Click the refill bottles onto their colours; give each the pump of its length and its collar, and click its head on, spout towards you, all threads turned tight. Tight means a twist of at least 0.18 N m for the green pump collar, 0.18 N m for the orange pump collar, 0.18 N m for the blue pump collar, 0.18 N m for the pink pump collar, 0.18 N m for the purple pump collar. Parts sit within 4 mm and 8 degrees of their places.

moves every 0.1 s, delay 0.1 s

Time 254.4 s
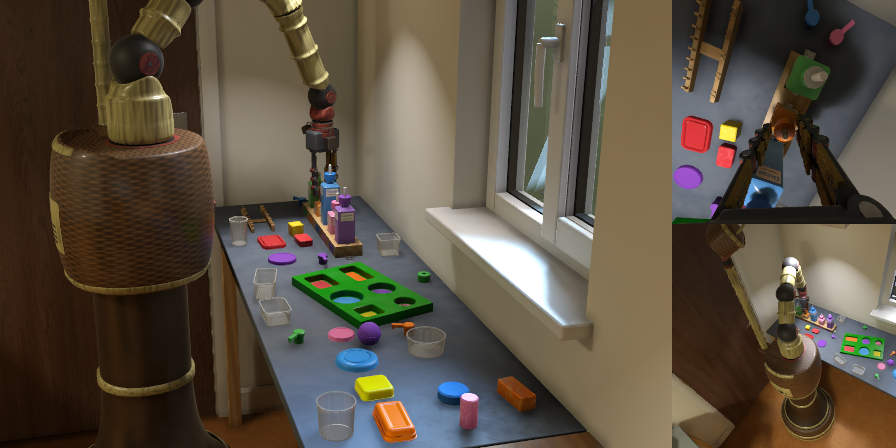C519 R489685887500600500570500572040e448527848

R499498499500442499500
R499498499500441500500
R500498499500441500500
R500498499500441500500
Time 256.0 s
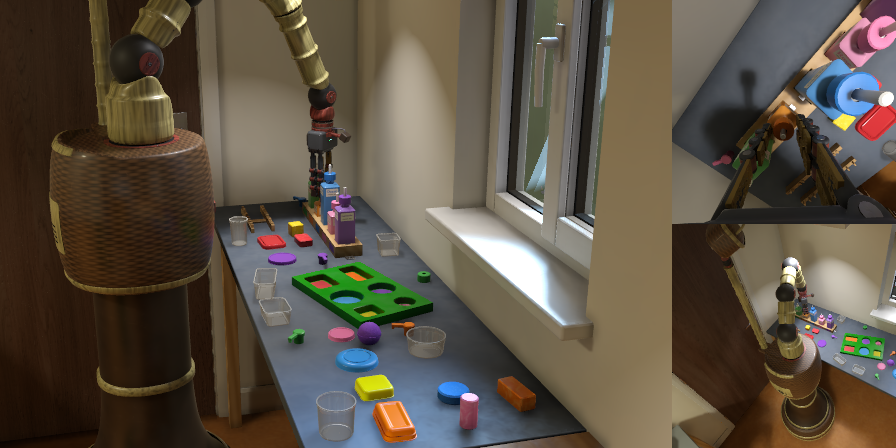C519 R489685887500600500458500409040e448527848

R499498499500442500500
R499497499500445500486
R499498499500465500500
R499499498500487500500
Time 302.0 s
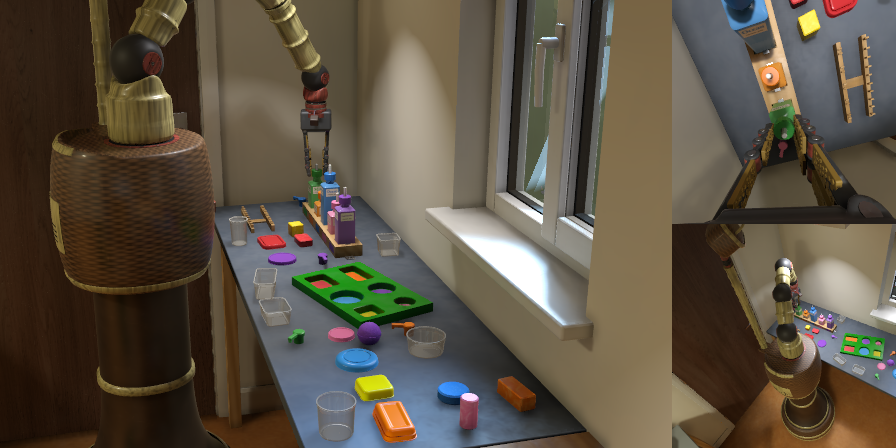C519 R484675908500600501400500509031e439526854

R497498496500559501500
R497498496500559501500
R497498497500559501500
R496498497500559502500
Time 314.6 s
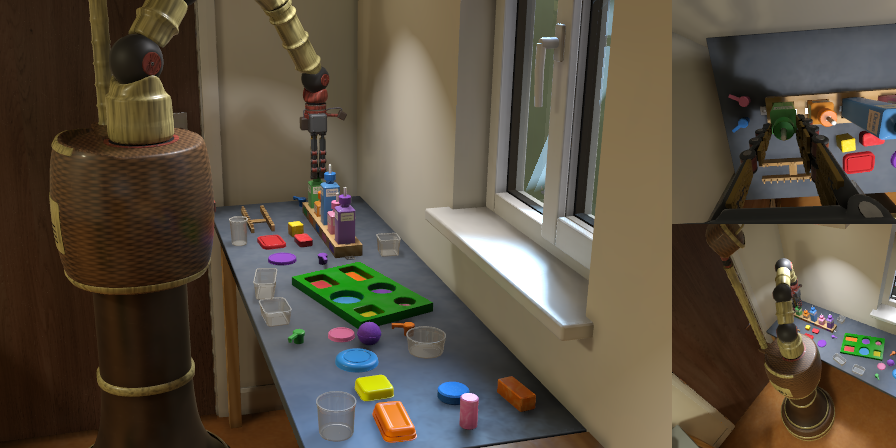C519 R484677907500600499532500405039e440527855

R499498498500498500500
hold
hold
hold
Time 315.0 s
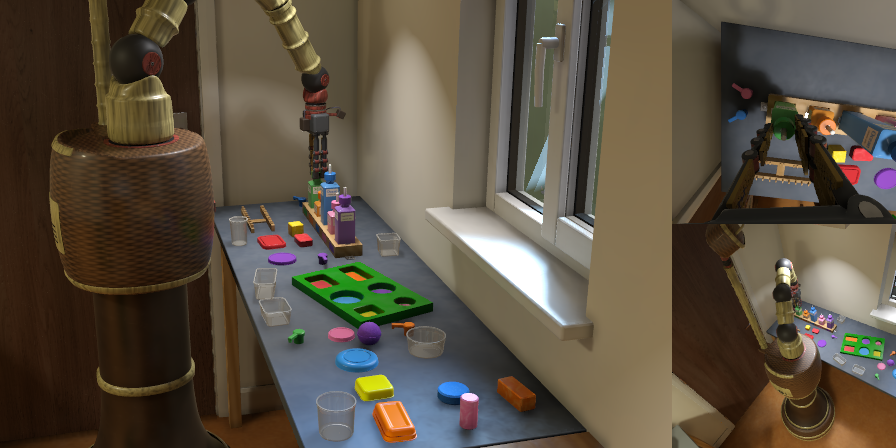C519 R484677907500600500543500410032e440527855

hold
R500498499500500500492
hold
hold
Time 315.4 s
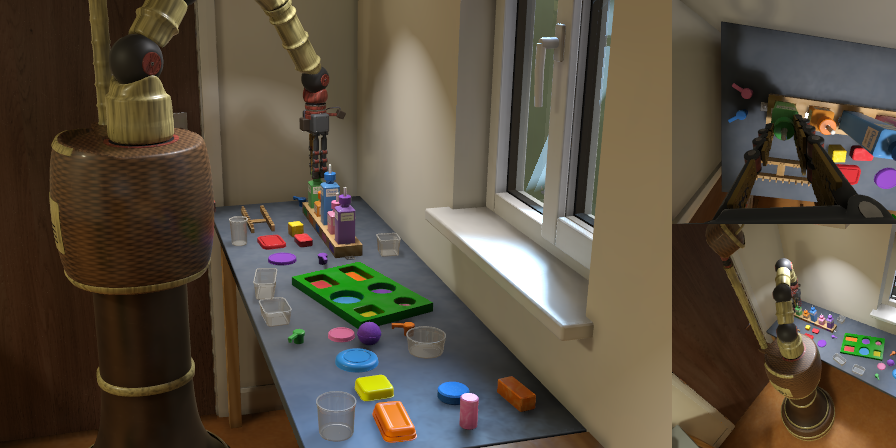C519 R484677907500600500543500410031e440527855

R500498499500500500504
hold
hold
hold
hold
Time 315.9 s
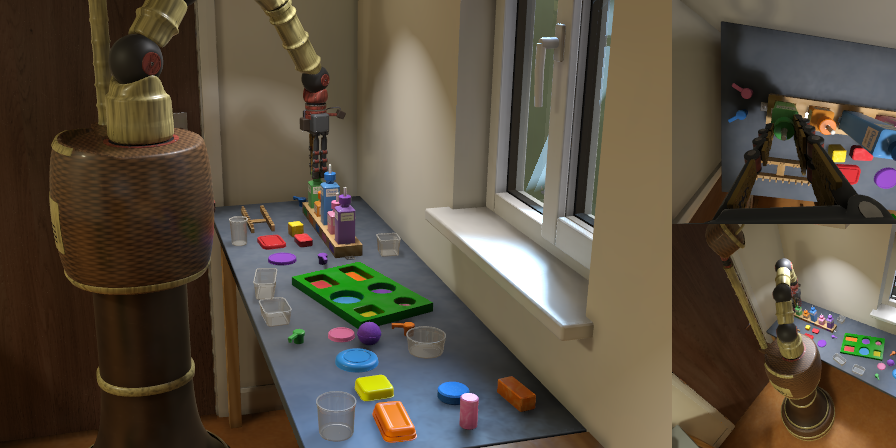C519 R484677907500600500543500410031e440527855

hold
R500498499501523500500
R500498499501546500500
R500498499500556500500
R500498498500556500500
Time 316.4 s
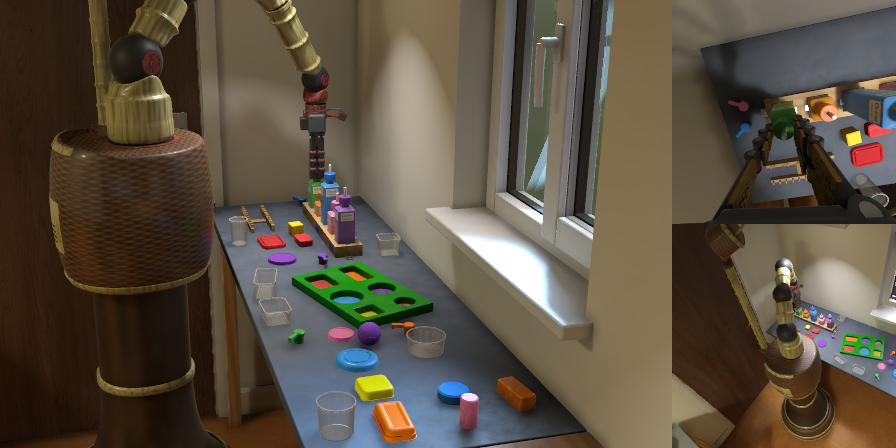C519 R484677907500600500502500400031e440527855

R500498498500556500500
R499498498500557500500
R499498497500557500500
R499498497500556500500
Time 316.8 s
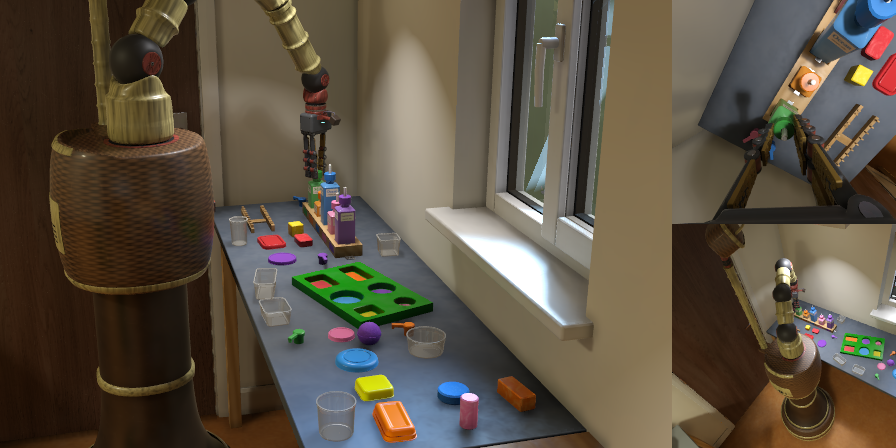C519 R484677907500600500427500431031e440527855

R499498497500556500500
R499498497500557500500
R498498497500557500500
R498498497500557500500
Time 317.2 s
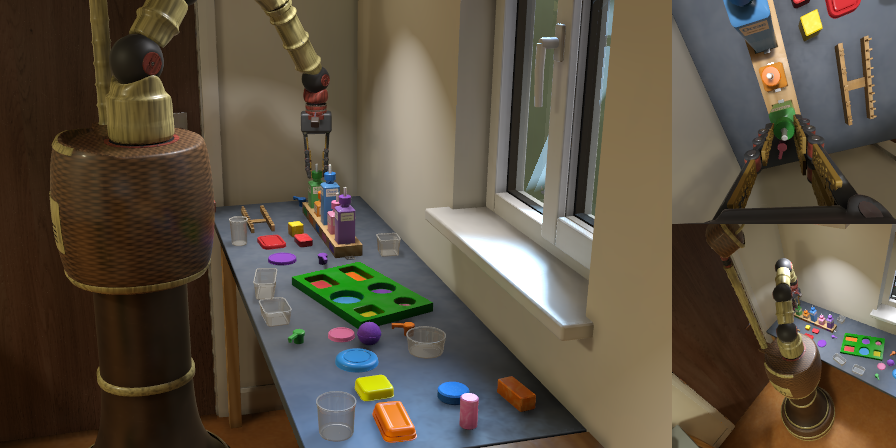C519 R484677908500600500400500507031e440527855

R498498497500556500500
R497498497501556500500
R497498497501557501500
R497498497500557501500
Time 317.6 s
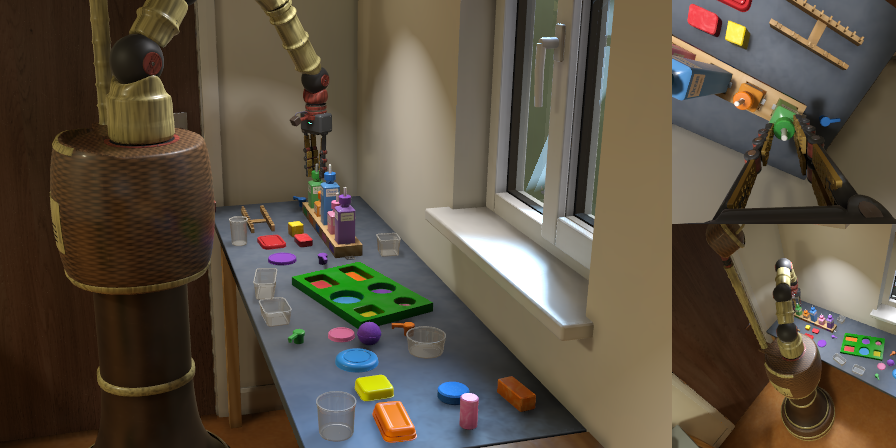C519 R484677907501600500437500578031e440527855

R497498498500556501500
R497498498501556501500
R497498498501557501500
R497498498501555501500
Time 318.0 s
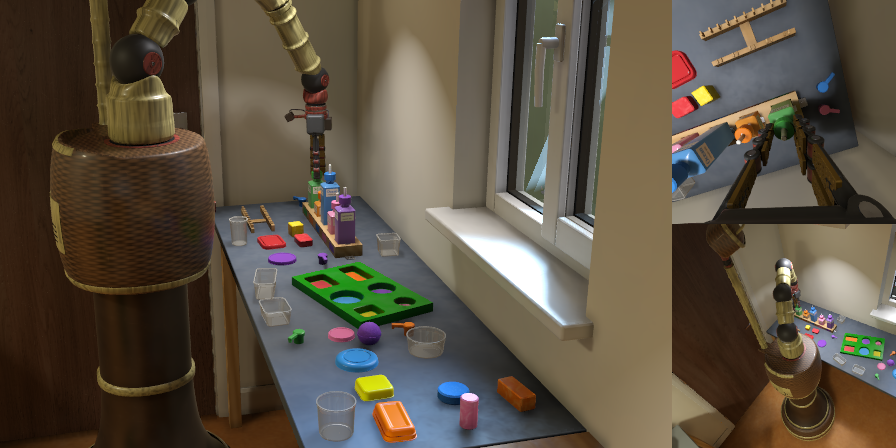C519 R484677907501600500515500599031e440527855

R497498499501542501500
R497498499501529501500
R497498499501523501500
R497498499501522500500
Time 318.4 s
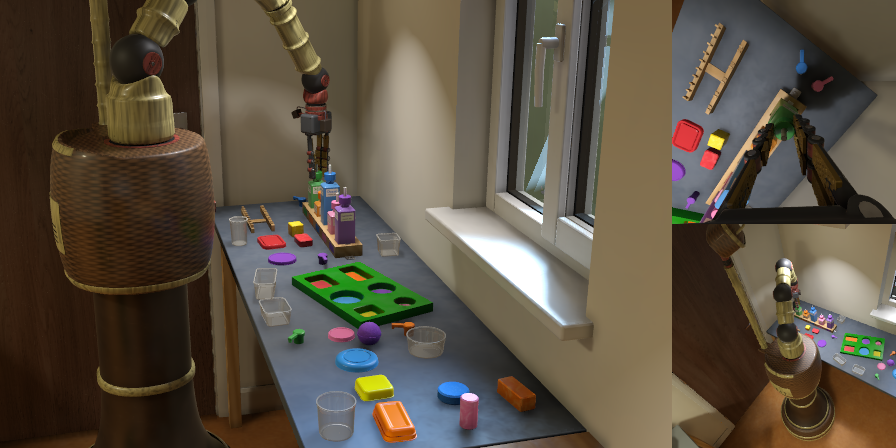C519 R484677907500600500565500576031e440527855

R498498499501523500500
R499498499500523501500
R499498498500522501500
R499498497500523500500
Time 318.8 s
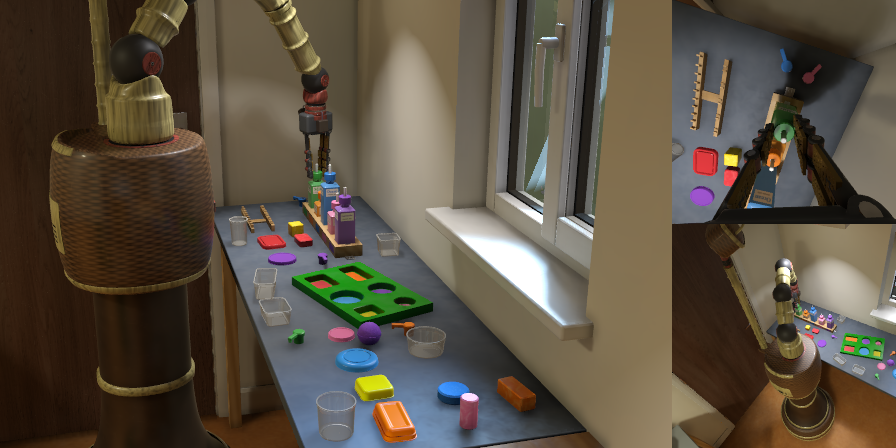C519 R484677907500600500585500552032e440527855

R499498498500523500500
R498498498500521500500
R498498498500513500500
hold
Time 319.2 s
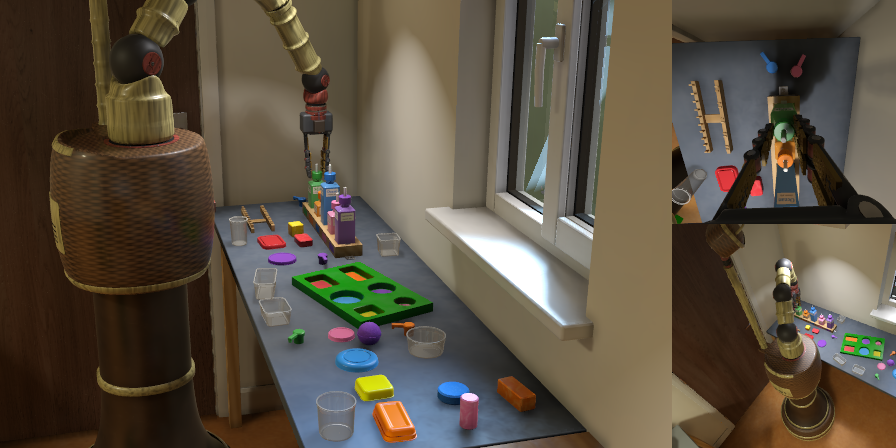C519 R484677907500600500597500525032e440527855

hold
R498498498500501500513
hold
hold
hold
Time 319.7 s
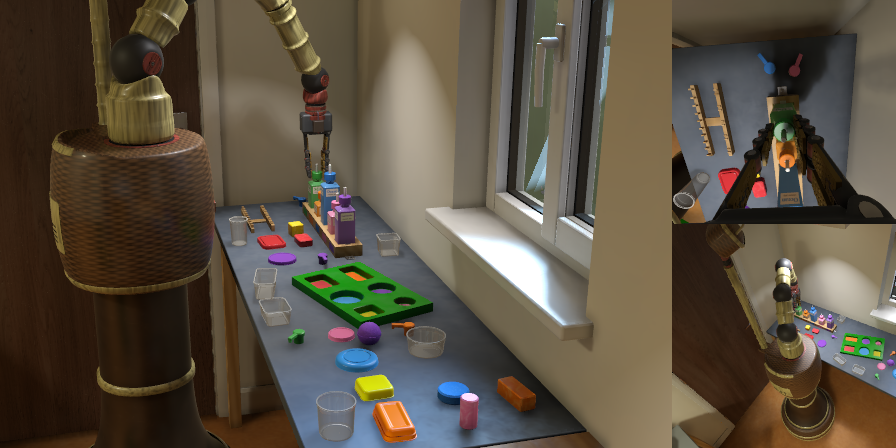C519 R484677907500600500597500523032e440527855

hold
hold
R500499499
hold
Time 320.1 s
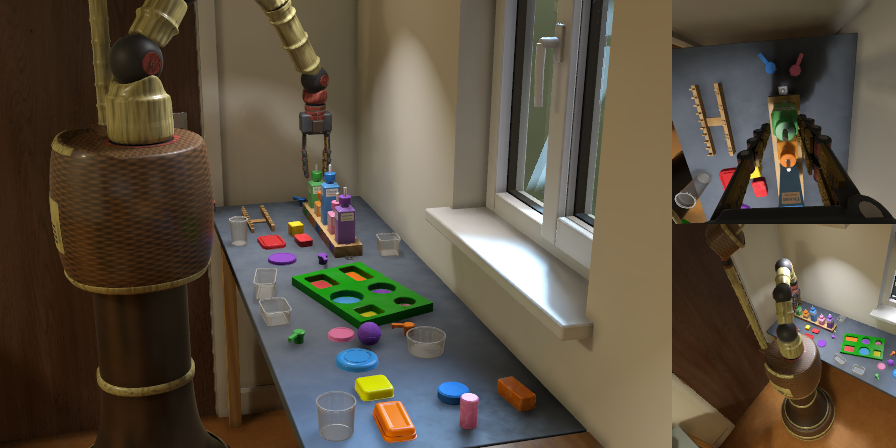C519 R484677907500600500597500522044e440527855

hold
hold
R499481498
R498465496500498500496
R494456484500489500500
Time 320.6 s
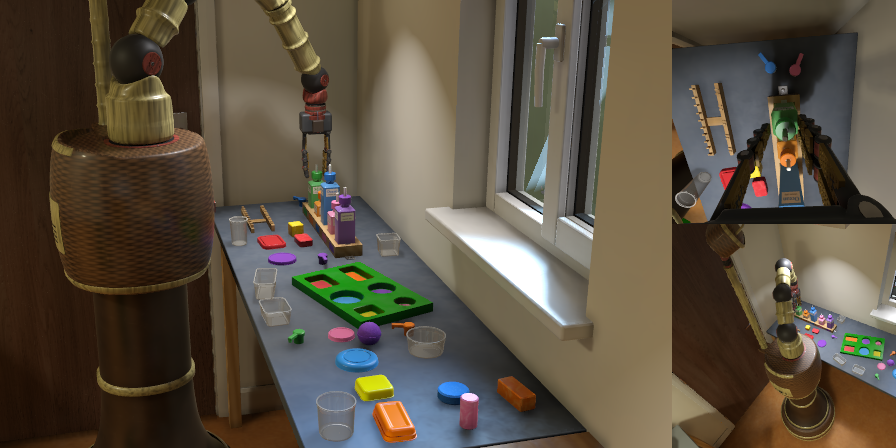C519 R484675907500600500597500522044e439525854

R488462467500478500500
R482481451500465500500
R477502440499456500500
R477515434499452500500
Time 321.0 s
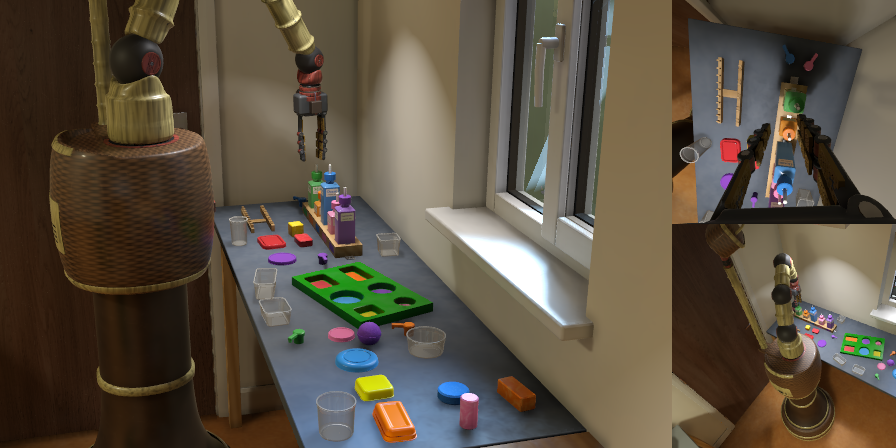C519 R479661895501600501586499551041e434510844

R480515434499451500500
R485515432499451500500
R490515431499451500500
R498515432499452500500
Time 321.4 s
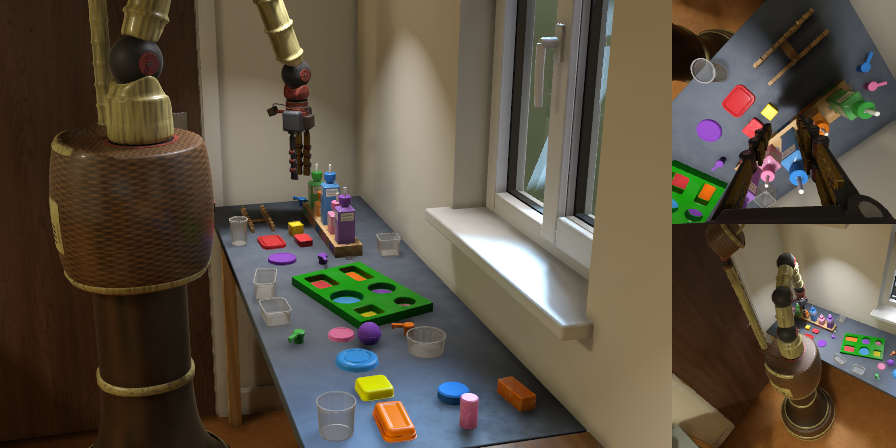C519 R472668867500600501532499595040e434506832

R505515434499453500500
R513514436499454499500
R520514439499454499500
R524513441498455499500
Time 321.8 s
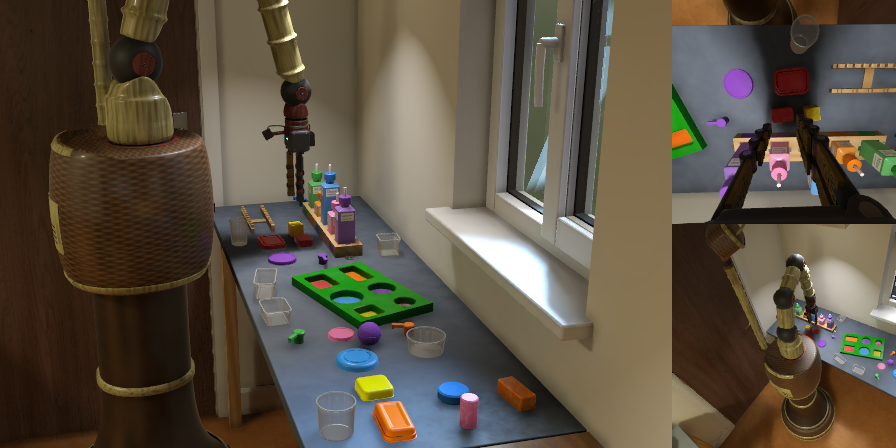C519 R474675839500600501463499593040e442508819

R526514441498455499500
R527520444499454499500
R525531447499453499500
R520538459499463499500
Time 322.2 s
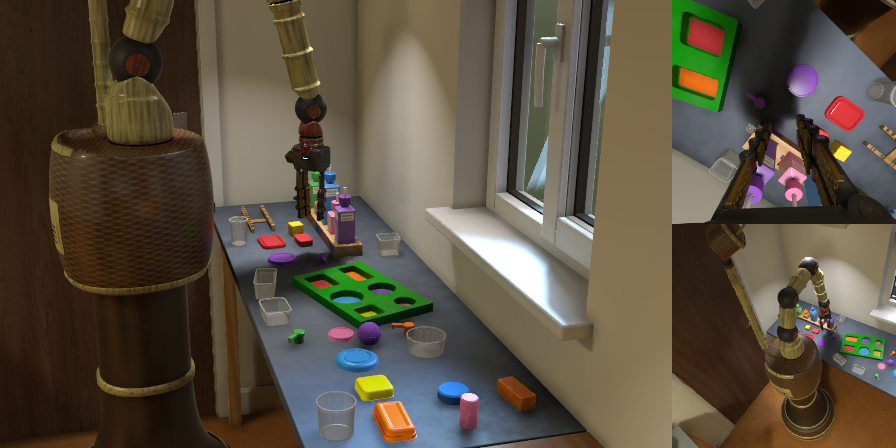C519 R485682815499600501413499550040e453514805

R511539477499480499500
R505528492
R500513499
hold
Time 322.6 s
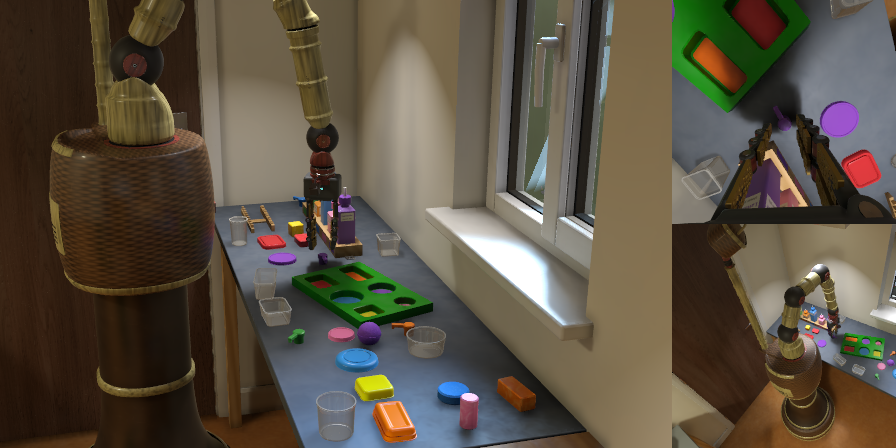C519 R491697803499600501402499517040e463527798

hold
hold
hold
hold
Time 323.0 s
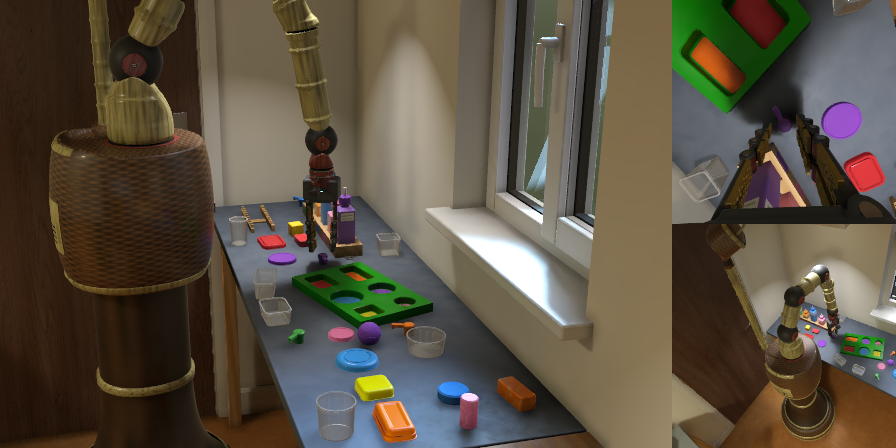C519 R490698804500600500402500517040e463528798

R500499501
R500499501
hold
hold
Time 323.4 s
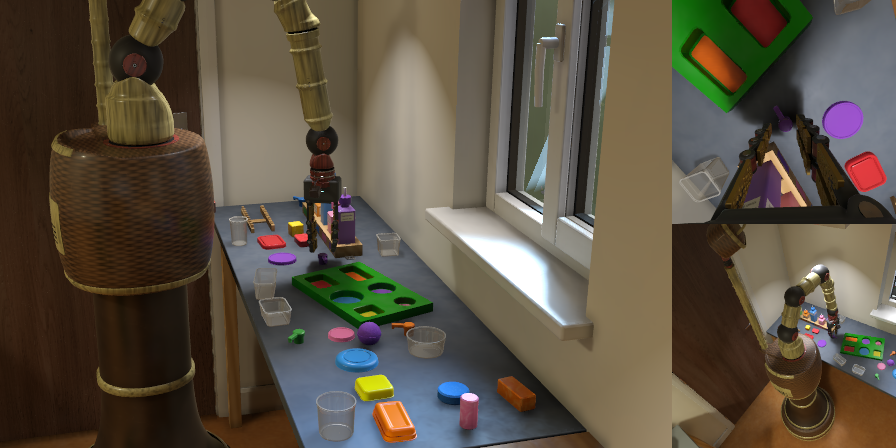C519 R491698804500600500402500517040e463528799

R498507500500498500500
R497516501500496500500
R497520501
R500517501500499499474
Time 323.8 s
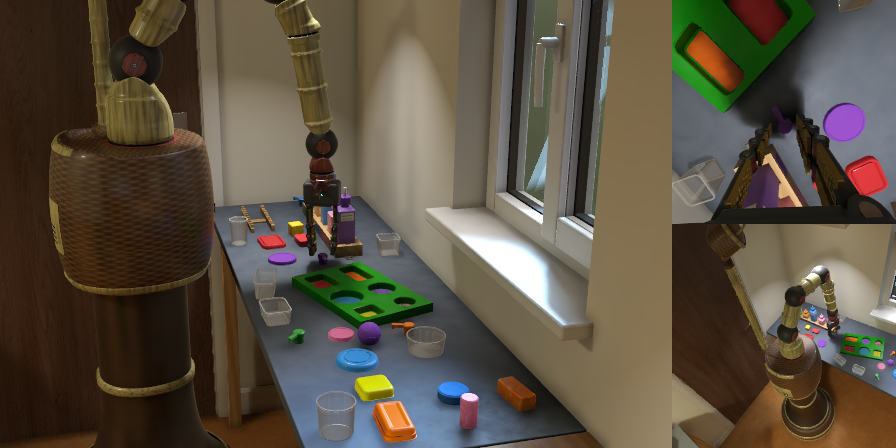C519 R490702804499600500401499515040e465531799

R499510500
hold
R499498499500500500500
R499498499
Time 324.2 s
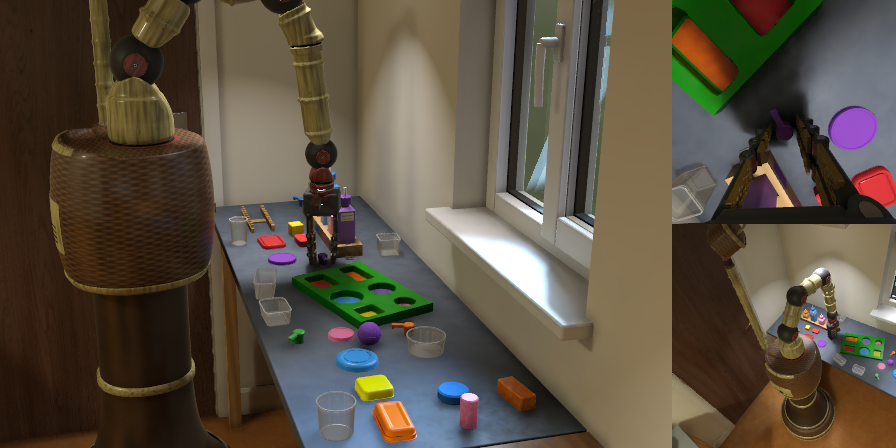C519 R490707804500600500401500514040e467536800

hold
hold
hold
hold
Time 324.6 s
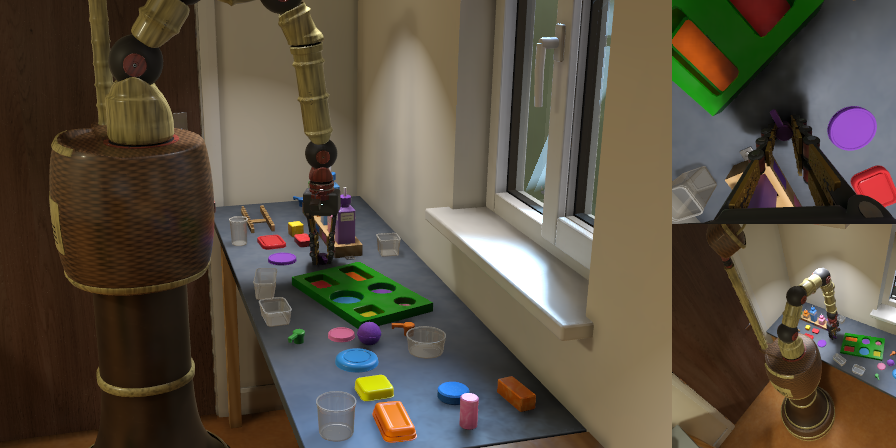C519 R490707804500600500401500514023e467536800

hold
hold
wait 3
R498498499
hold
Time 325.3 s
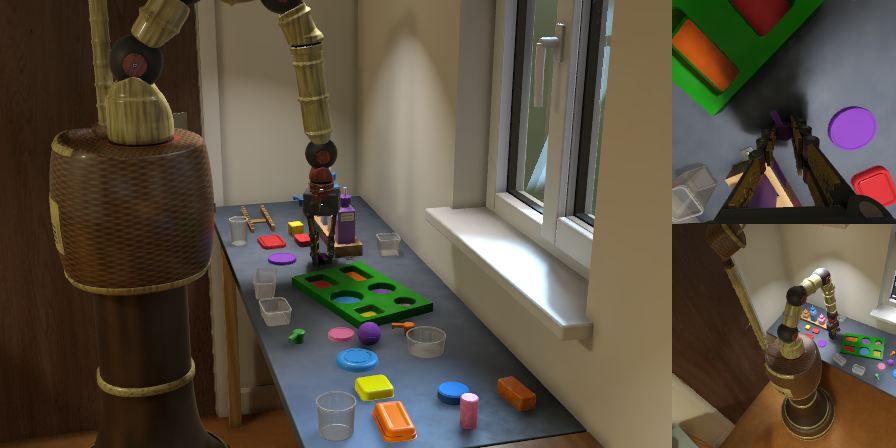C519 R490707804500600500401500514023e467536800

hold
R499499500
hold
R499496500
R499483500
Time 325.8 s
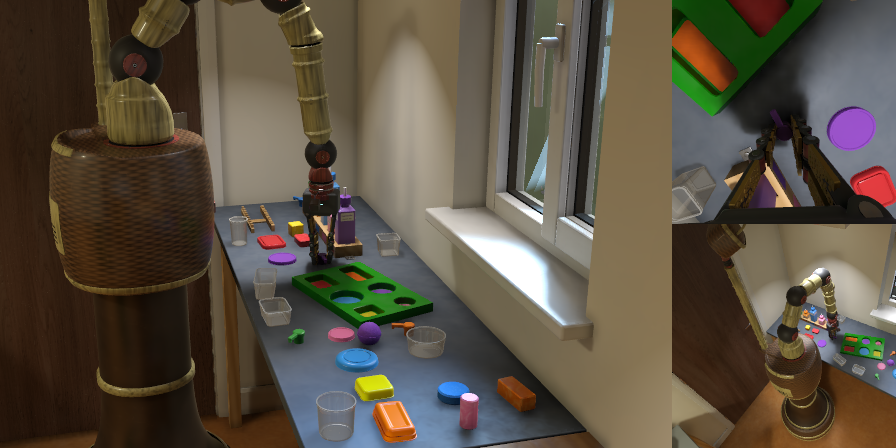C519 R490707804500600500401500514023e467536800

R500466500
R501450501
R501442503500503500500
R502445504500516501500
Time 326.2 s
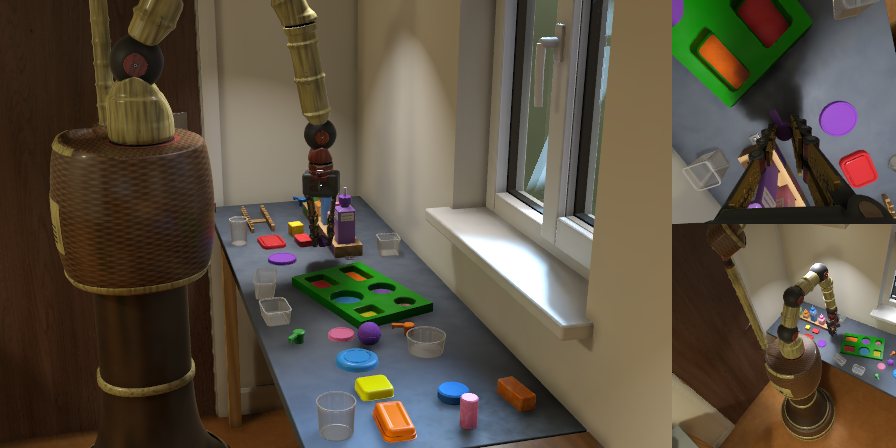C519 R490691805501600500401501514023e461525799

R503454505500531501500
R505460507500540501500
R507461509500542501500
R508462512501542501500
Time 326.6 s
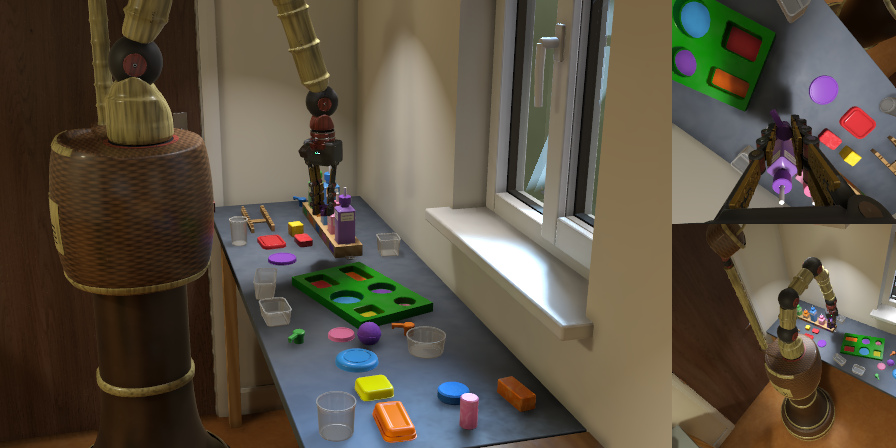C519 R492672807501600500418501557023e451509799

R510465515501541501500
R514471520500541501500
R518477525500541500500
R519484528500541500500
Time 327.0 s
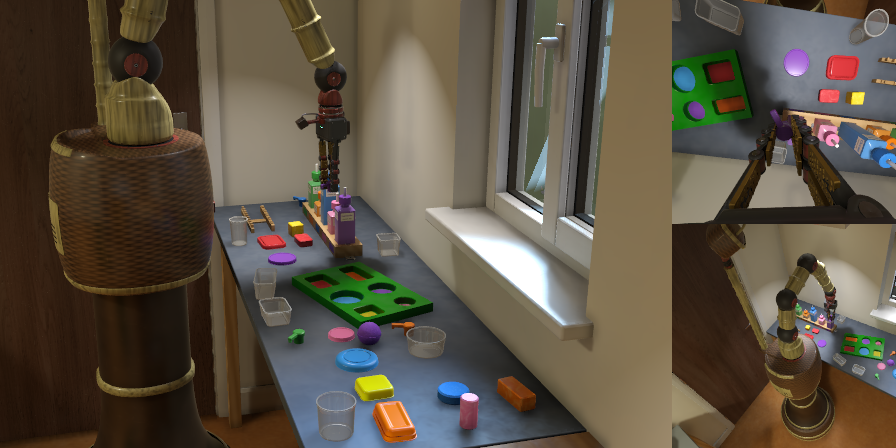C519 R497659815500600499465500594023e445501801

R519489528501539500500
R514501521501528500500
R509510513501516500500
R503509505501507500500
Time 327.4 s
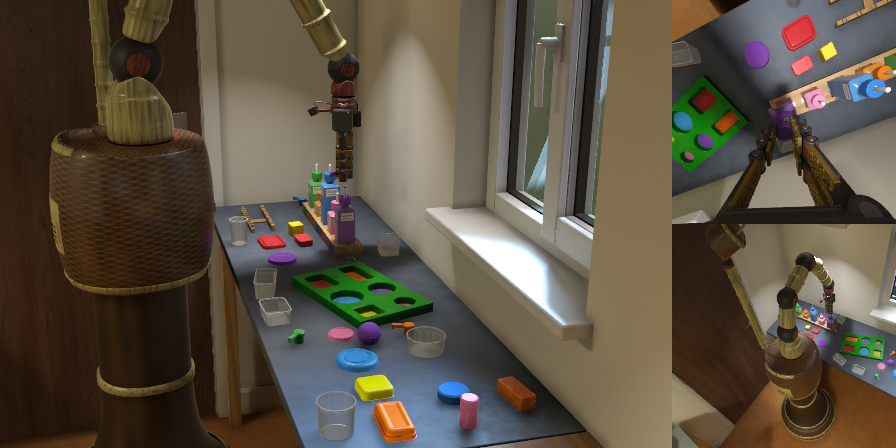C519 R505657826499600499512501599023e447502806

hold
hold
hold
hold
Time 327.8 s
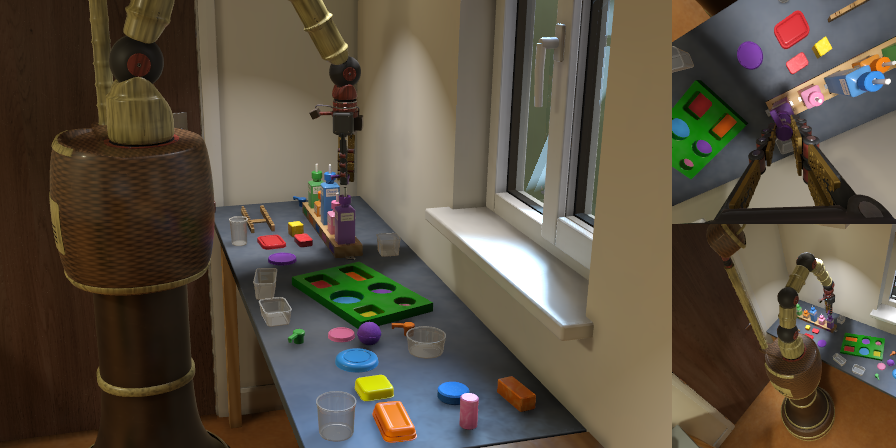C519 R505659827499600500516500599023e448504807

hold
R500500499
R500499498
hold
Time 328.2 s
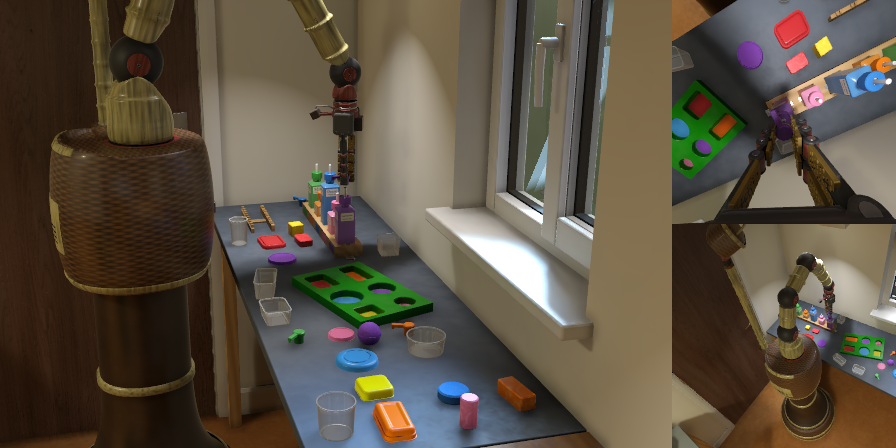C519 R505659827499600500516500599023e449504807

hold
hold
R499499499
R500501499500501499500
R500503499
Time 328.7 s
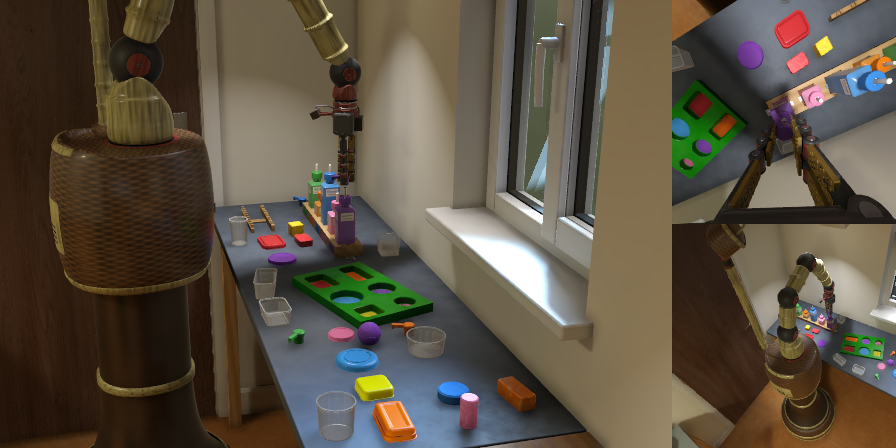C519 R505659826499600500516500599023e449504807

R499504499
R499504499
R499504499
R499504499
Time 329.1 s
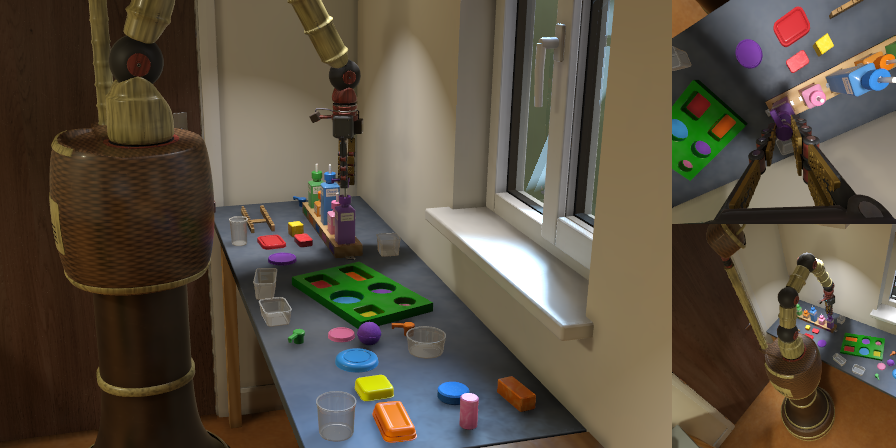C519 R505661826500600500516500599023e449505808

R499505499
R499505499
R499506499
R499507499
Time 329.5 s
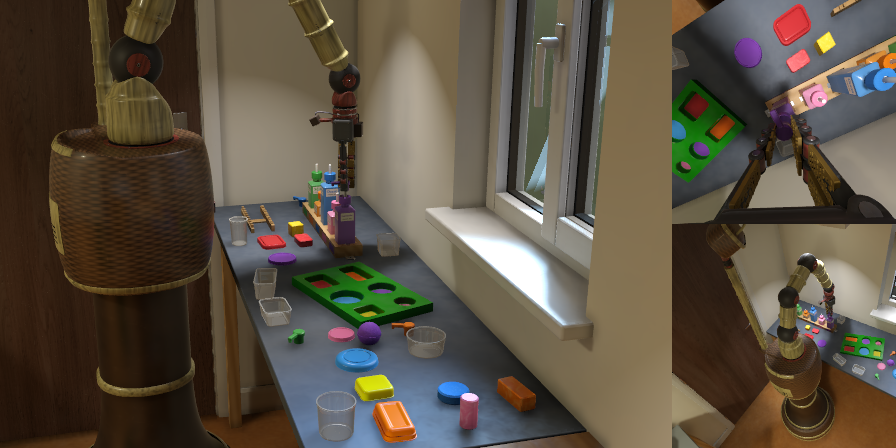C519 R505663826500600500516500599023e451506808

R499507499
R499508499
hold
hold
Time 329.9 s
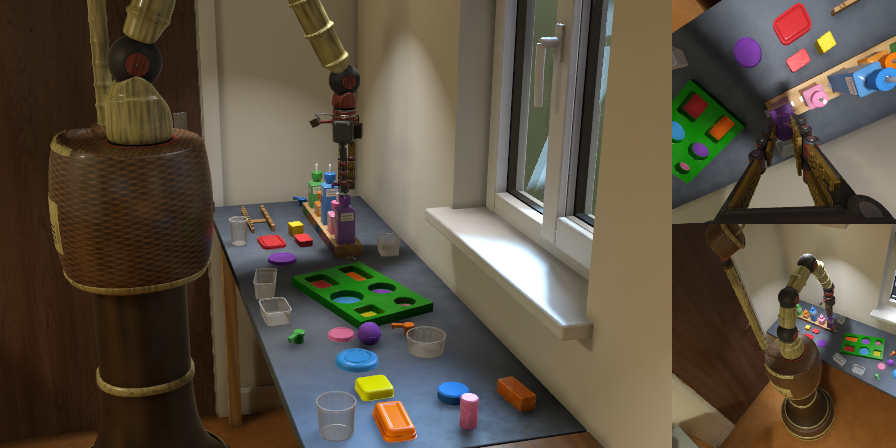C519 R505664826500600500516500599023e451507808

R499505499
R499502499500500500515
R499501499
hold
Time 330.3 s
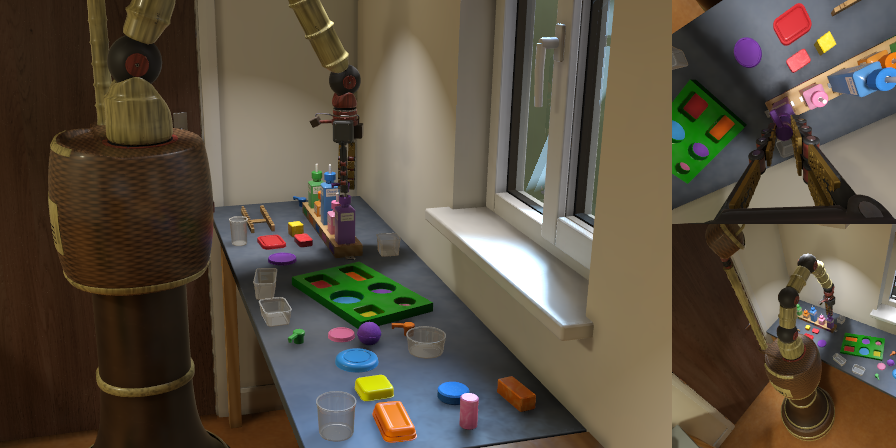C519 R505664826500600500516500599023e451507808

hold
hold
hold
hold
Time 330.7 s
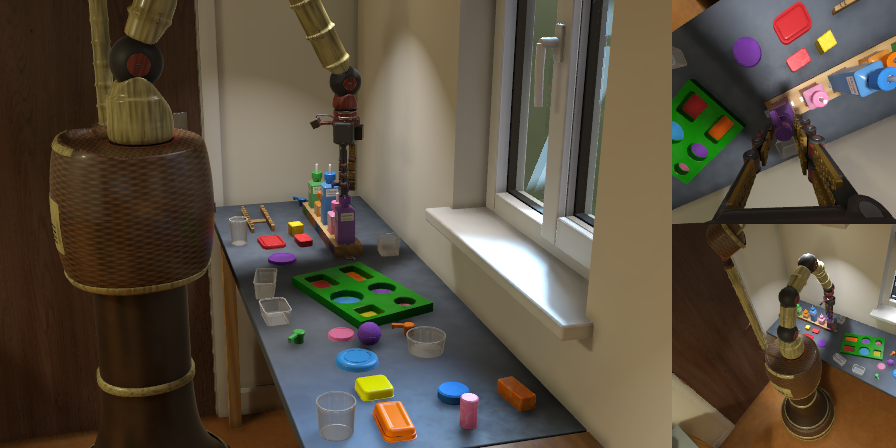C519 R506665827500600500516500599037e451508808

hold
hold
hold
R499482498500500500503
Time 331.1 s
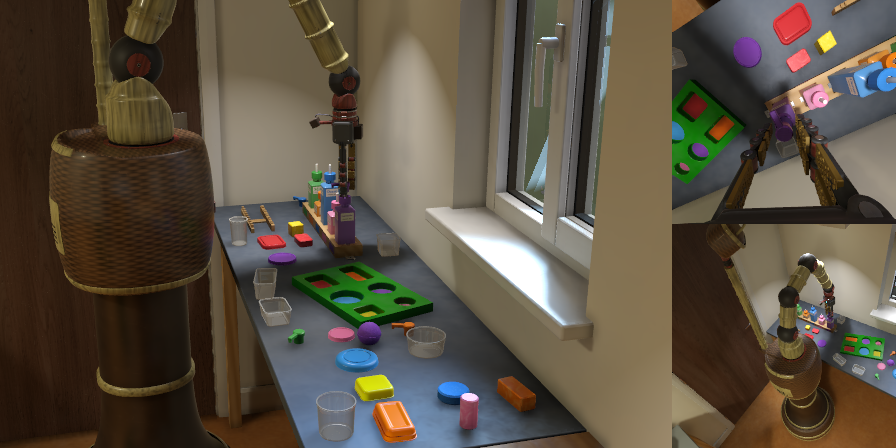C519 R505665826500600500516500599038e451507808

R498467493
R495470472500494499500
R489487447500488500500
R487501432500484501500
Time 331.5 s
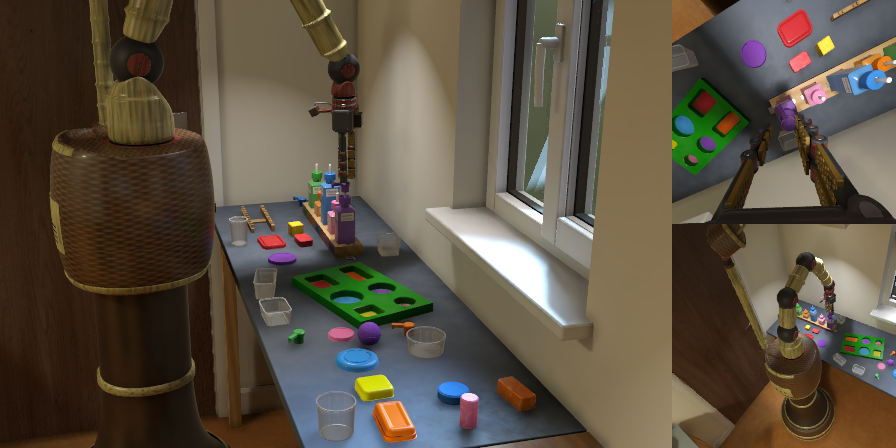C519 R505656822501600500513500599039e446501804

R488509429500483500500
R487512430499483500500
R486513431498483500500
R486512431498483500500
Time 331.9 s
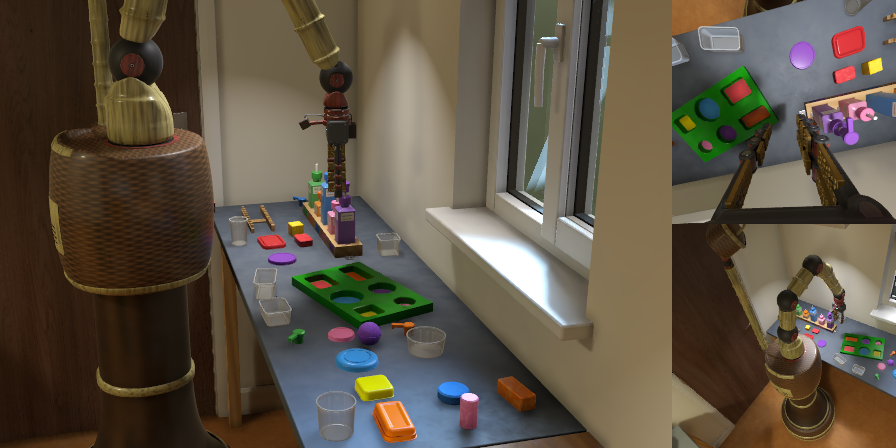C519 R500659793500600501489499599041e446499789

R485512430499483500500
R485512430499483500500
R485512430498483500500
R486512431498483500500
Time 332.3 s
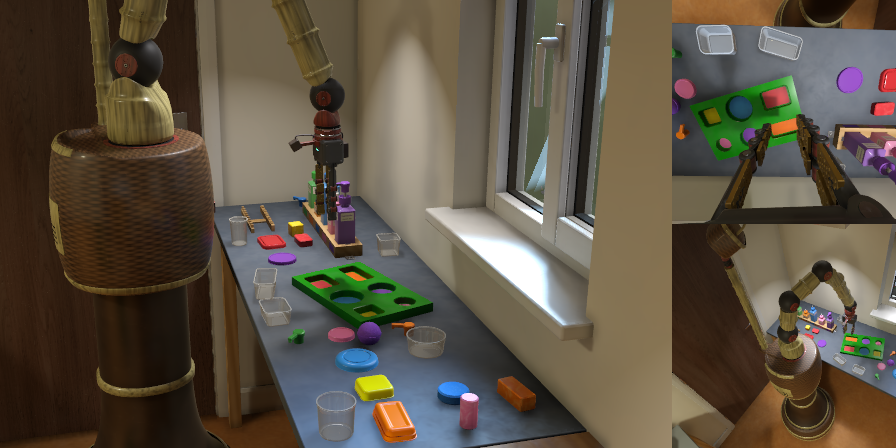C519 R495664764500600501465499594041e446502772

R486512431498483500500
R486512431498483500500
R485511431498483500500
R485511431498483500500
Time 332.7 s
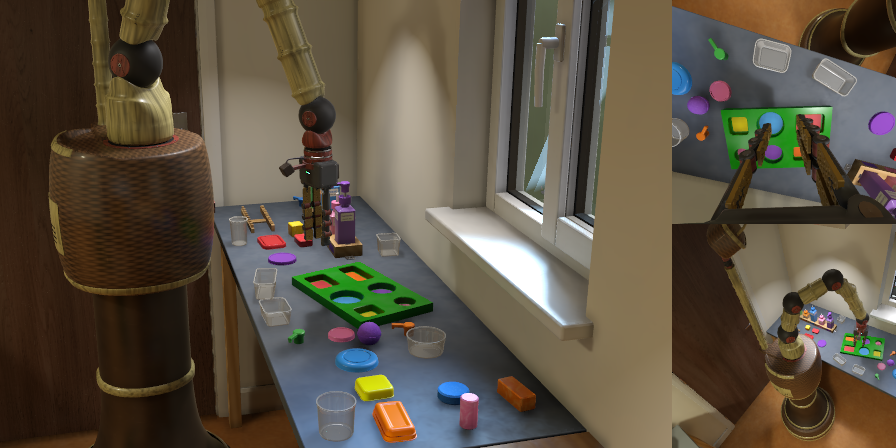C519 R490670735500600501443499582041e446507754

R485512431498483500500
R486516432499483500500
R486522435499483500500
R488534444498484500500
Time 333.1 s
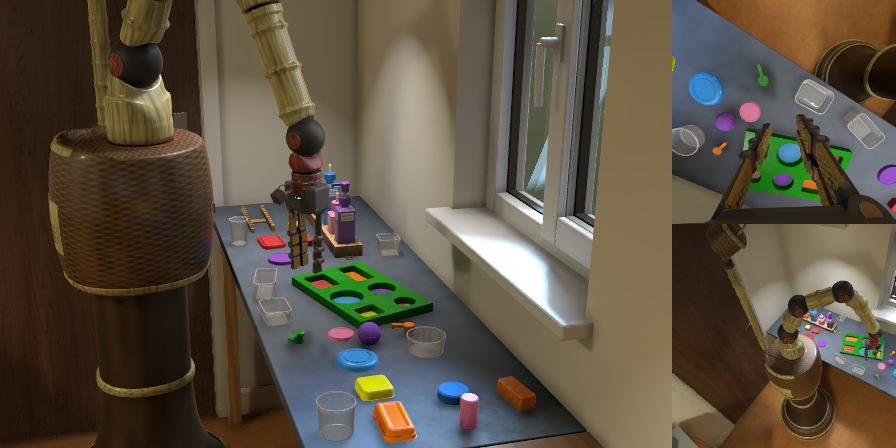C519 R485676706500600501424499565041e444515736

R490544455498486500500
R493545474498491500500
R497537488
R499521498
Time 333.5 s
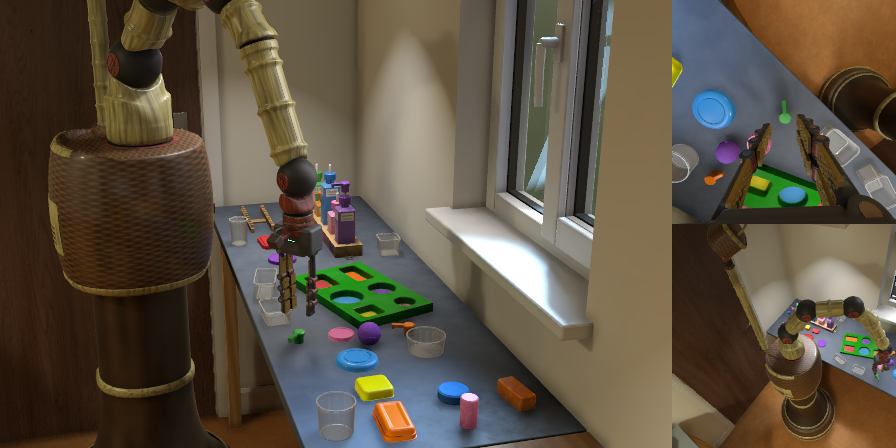C519 R482692686500600502413499549041e445531721

R499507501
hold
hold
hold
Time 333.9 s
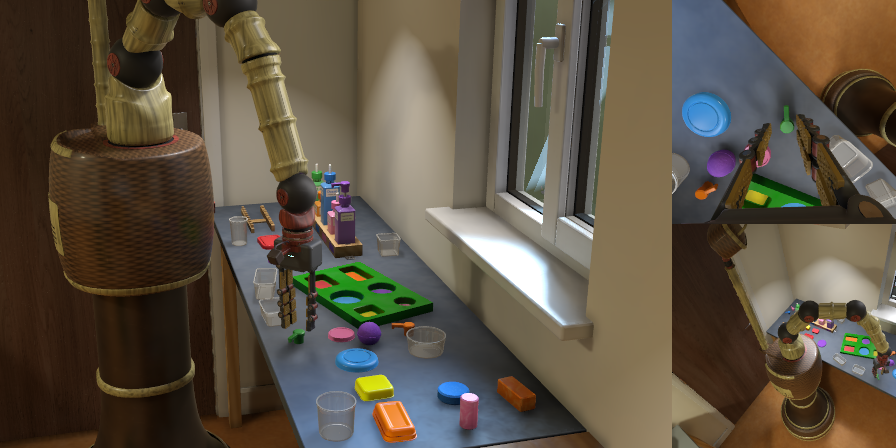C519 R481698686500600500413500549041e447536720

hold
hold
hold
R498498501
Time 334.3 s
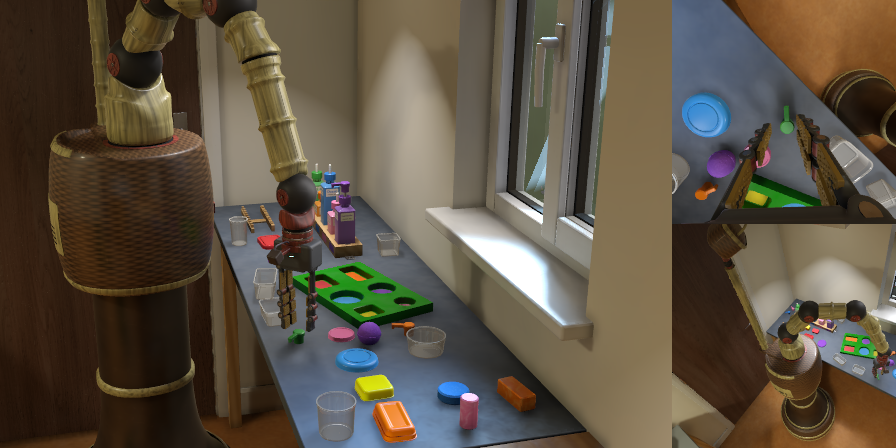C519 R482698686500600500413500549041e447536720

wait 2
R499498501
R499502502
R498511505
R497518506
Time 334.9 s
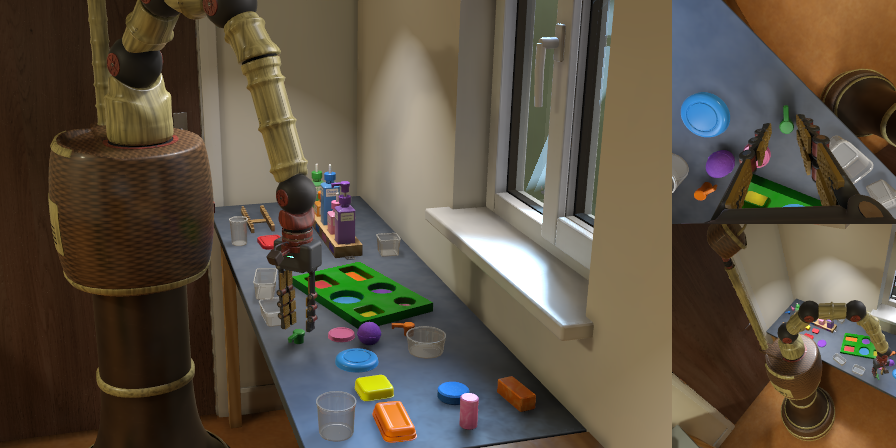C519 R481699686500600500413500549041e447536720

R498520504
R500513500500500499474
R499505500
R499499500
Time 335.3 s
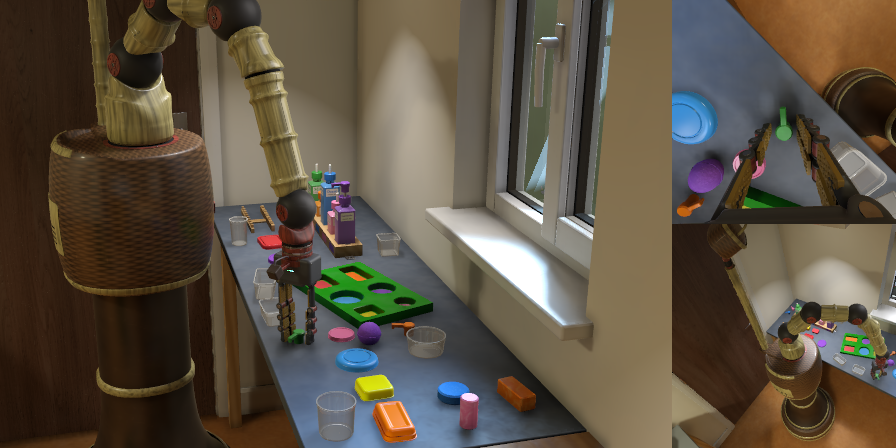C519 R481707687500600500413500549041e449543718

hold
hold
hold
hold
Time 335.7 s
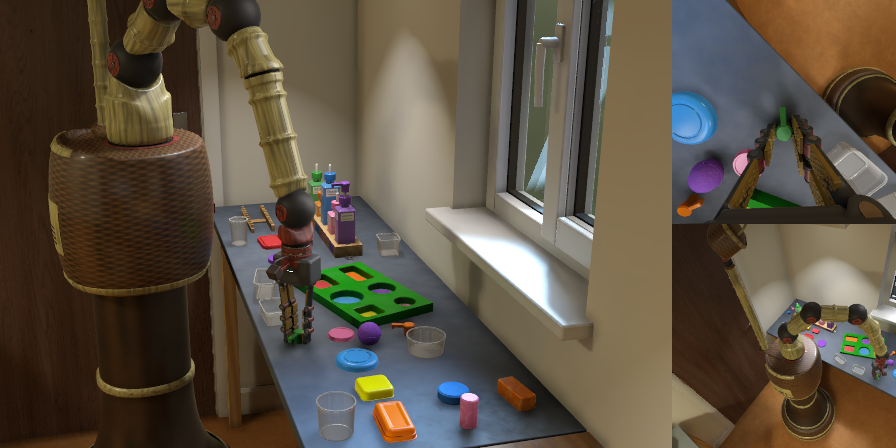C519 R481707687500600500413500549024e449543718

hold
hold
hold
hold
